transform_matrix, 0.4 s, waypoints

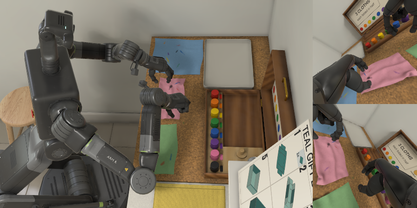R 489 -176 106, 6 0 -100, 96 28 6, 36, tips 15 21 125, 24 72 125, 7 72 125, -10 40 66, -21 39 60. L 488 22 102, 11 0 -99, -95 29 -10, 36, tips 15 -21 124, 23 -72 126, 6 -72 126, -10 -40 66, -21 -39 60. Base. Camera 178 -1187 1433, 14 63 -77, 95 -31 -8
right matrix: -0.278 0.959 0.058 0.489 0.960 0.278 -0.001 -0.176 -0.017 0.056 -0.998 0.106; gripper: 0.036; thumb: 0.015 0.021 0.125; index: 0.024 0.072 0.125; middle: 0.007 0.072 0.125; ring: -0.010 0.040 0.066; little: -0.021 0.039 0.060
left matrix: -0.290 -0.951 0.107 0.488 -0.956 0.292 0.004 0.022 -0.035 -0.102 -0.994 0.102; gripper: 0.036; thumb: 0.015 -0.021 0.124; index: 0.023 -0.072 0.126; middle: 0.006 -0.072 0.126; ring: -0.010 -0.040 0.066; little: -0.021 -0.039 0.060
base: 0.000 0.000 0.000

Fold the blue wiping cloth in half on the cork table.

right matrix: -0.277 0.959 0.060 0.488 0.961 0.278 0.000 -0.176 -0.017 0.058 -0.998 0.106; gripper: 0.035; thumb: 0.015 0.022 0.124; little: -0.021 0.039 0.059
left matrix: -0.290 -0.951 0.109 0.487 -0.956 0.292 0.005 0.022 -0.036 -0.102 -0.994 0.102; thumb: 0.015 -0.022 0.124; index: 0.024 -0.072 0.126; middle: 0.006 -0.072 0.125; little: -0.021 -0.039 0.059
base: 0.008 -0.001 0.048
